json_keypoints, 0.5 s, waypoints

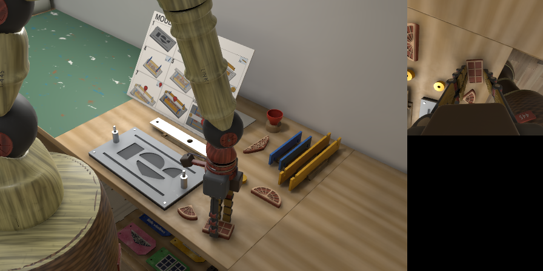R 432 72 26, 0 0 -100, -45 -89 0, 43. Base. Camera 319 -649 834, 8 79 -60, 100 -10 1
{"arm": {"points": [432.4, 71.4, 146.3, 445.8, 99.7, 26.3, 417.8, 43.7, 26.3]}, "base": [0.0, 0.0, 0.000]}

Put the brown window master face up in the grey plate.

{"arm": {"points": [364.6, 163.6, 234.7, 376.3, 189.3, 114.7, 352.5, 137.5, 114.8]}, "base": [0.1, 0.0, 0.000]}
